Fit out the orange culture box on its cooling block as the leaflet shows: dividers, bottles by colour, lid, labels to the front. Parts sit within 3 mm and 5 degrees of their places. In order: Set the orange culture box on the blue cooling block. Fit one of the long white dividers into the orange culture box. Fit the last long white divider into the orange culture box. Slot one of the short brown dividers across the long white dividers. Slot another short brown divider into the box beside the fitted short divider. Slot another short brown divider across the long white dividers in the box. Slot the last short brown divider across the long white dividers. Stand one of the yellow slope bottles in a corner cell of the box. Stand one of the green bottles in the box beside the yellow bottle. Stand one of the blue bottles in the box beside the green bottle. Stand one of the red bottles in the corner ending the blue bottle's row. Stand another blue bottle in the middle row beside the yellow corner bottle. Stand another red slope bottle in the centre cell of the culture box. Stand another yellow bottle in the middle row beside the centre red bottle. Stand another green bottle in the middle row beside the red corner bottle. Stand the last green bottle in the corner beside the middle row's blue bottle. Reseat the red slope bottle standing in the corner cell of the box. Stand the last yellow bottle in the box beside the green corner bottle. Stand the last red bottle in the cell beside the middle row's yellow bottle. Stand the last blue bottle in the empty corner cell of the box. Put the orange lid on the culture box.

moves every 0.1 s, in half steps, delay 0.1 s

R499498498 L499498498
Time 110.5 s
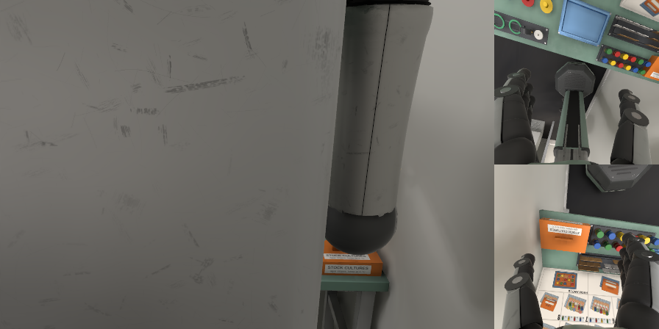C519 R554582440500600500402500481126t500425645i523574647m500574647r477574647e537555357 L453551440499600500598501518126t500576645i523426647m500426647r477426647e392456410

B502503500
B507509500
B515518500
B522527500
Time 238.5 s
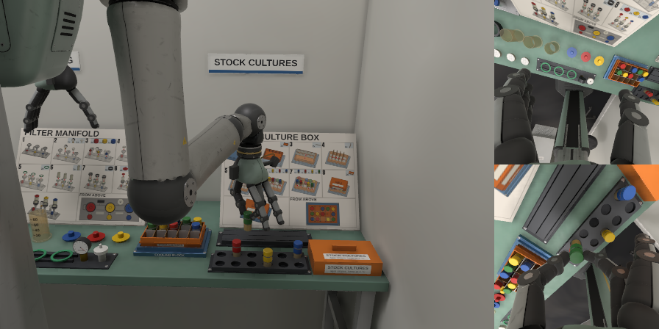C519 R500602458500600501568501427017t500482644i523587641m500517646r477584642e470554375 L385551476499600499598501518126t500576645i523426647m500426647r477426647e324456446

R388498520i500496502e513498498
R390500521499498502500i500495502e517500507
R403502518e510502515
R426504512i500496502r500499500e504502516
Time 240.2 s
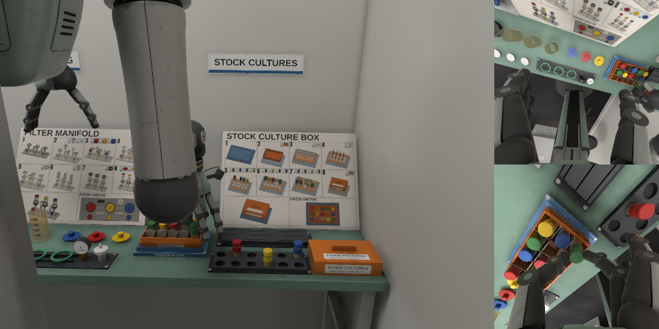C519 R468615464501600499569499428018t500481645i523579645m500517647r477579644e471554375 L385551476499600499598501518126t500576645i523426647m500426647r477426647e324456446

Ri500506496r500506496
Ri500506496m500495499r500505497
Ri500505497r500505497
Ri500504498r500504498
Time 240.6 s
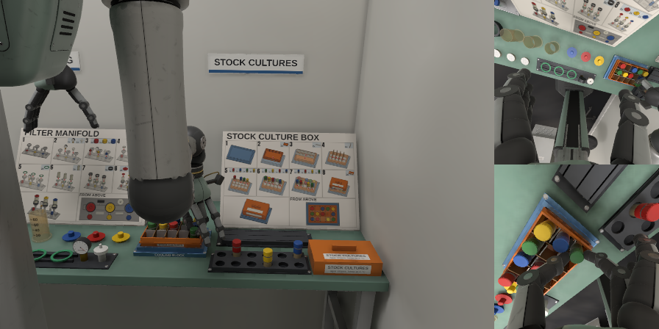C519 R467617464501600499569499428018t500481644i523587640m500517647r477587640e470554376 L385551476499600500598501518126t500576645i523426647m500426647r477426647e324455446

Rt500502500i500502499m500496499r500502499
R501500498500498500500t500501500i500499501m500499499r500499500
R501500498500496500500t500499500i500497501m500501500r500497501
Rr500498501
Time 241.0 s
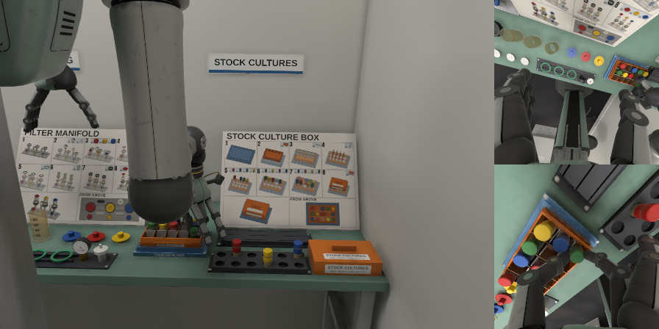C519 R467617464501600499569499428019t500481644i523590638m500518647r477590639e470554376 L385551476499600499598501518126t500576645i523426647m500426647r477426647e324456446

Rt500499500m500501500
Rt500498500
R499498498m500501499
R499486498t500497500
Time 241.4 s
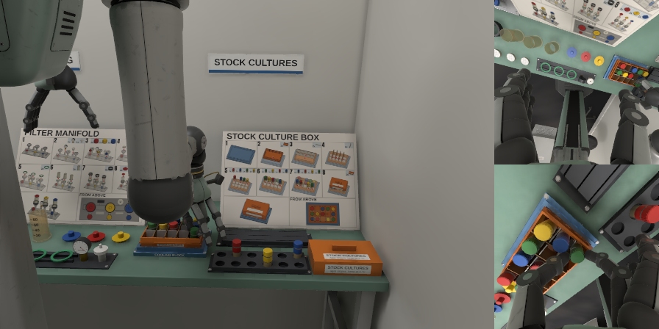C519 R467617464501600499570499429021t500480644i523587640m500520647r477588639e470554375 L385551476499600499598501518126t500576645i523426647m500426647r477426647e324456446

R498474499m500501500
R488468505500494500500t500499500i500506497r500506496
R476470512500484500500i500511493r500509494
R468480518500466500500i500511492r500510493
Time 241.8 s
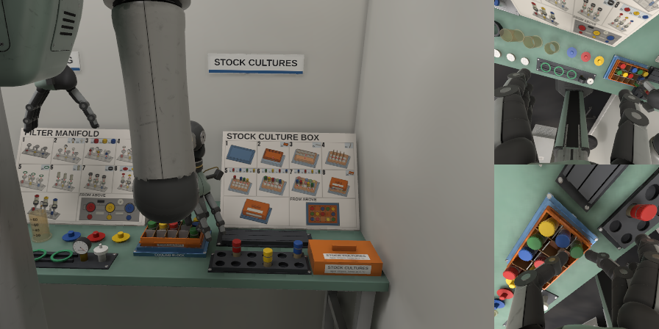C519 R466613465501600499571499430025t500478644i523589639m500520647r477589639e472554376 L385551476499600499598501518126t500576645i523426647m500426647r477426647e324456446

R463492519500450500500t500500501i500509493r500508494
R464498517502442501500r500507495
R467498513501440502500i500504497
R469498514499440502500
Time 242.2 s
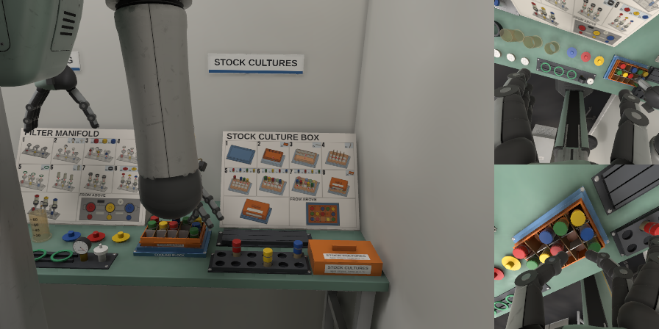C519 R459611469501600500590499457025t500478645i523601631m500521647r477600632e472554380 L385551476499600499598501518126t500576645i523426647m500426647r477426647e324455446

R470498517499442502500
R470498517499442502500
R469498514501442502500
R469498514502440501500
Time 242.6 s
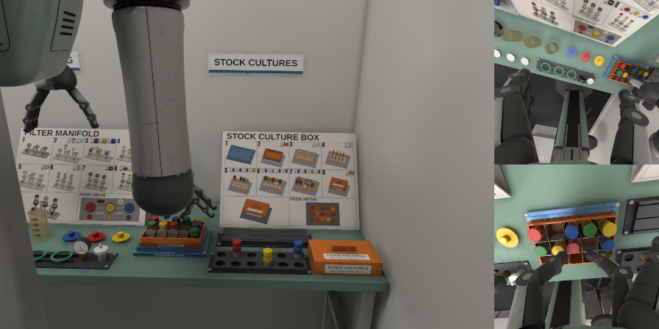C519 R453611472500600499600500501025t500478645i523603629m500521647r477602629e468555384 L385551476499600500598501518126t500576645i523426647m500426647r477426647e324455446

R471498515500442500500
R470498517499442502500
R468500516499442502500
R463500519499450502500
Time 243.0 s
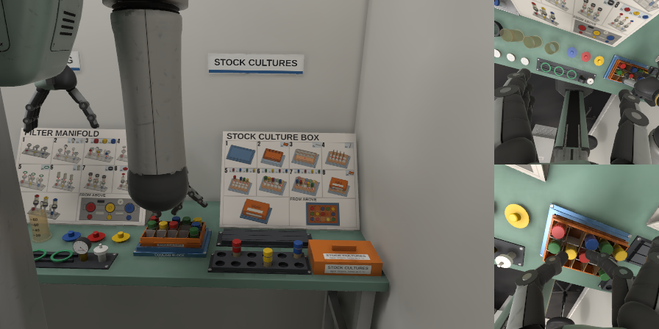C519 R446611476499600499589501545025t500478645i523603629m500521647r477602630e465555388 L385551476499600500598501518126t500576645i523426647m500426647r477426647e323455446

R459504520499460502500
R468510516502478501500
R484516506
R496510501500500500500
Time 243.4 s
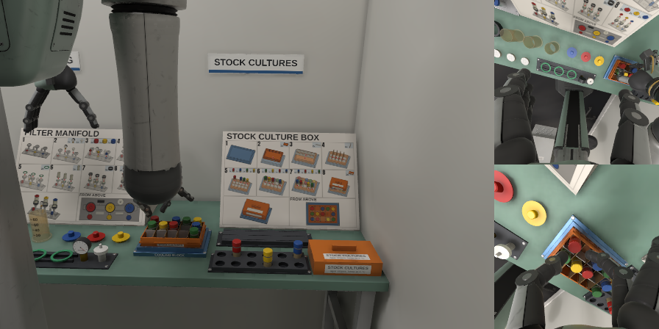C519 R438612480499600499572501569025t500478645i523603629m500521647r477602630e463554393 L385551476499600499598501518126t500576645i523426647m500426647r477426647e323455446

hold
hold
R499500498
hold
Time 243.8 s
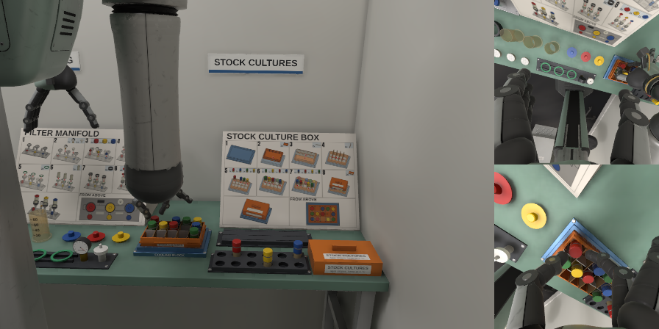C519 R438614481499600499572501569025t500478645i523603629m500521647r477602630e463554394 L385551476499600500598501518126t500576645i523426647m500426647r477426647e323455446

R501504498
R501510496
R501512496
R501510498
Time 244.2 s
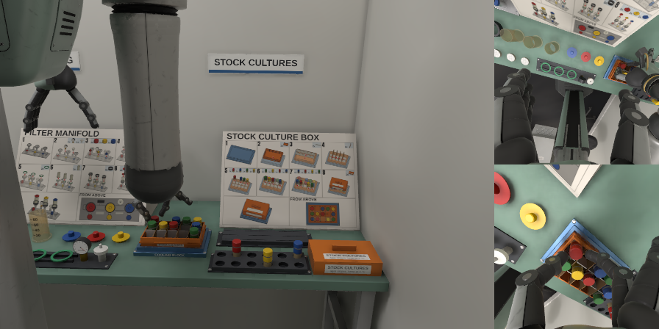C519 R437615481499600499572501569025t500478645i523603629m500521647r477602630e463554394 L385551476499600499598501518126t500576645i523426647m500426647r477426647e323455446

hold
hold
hold
hold
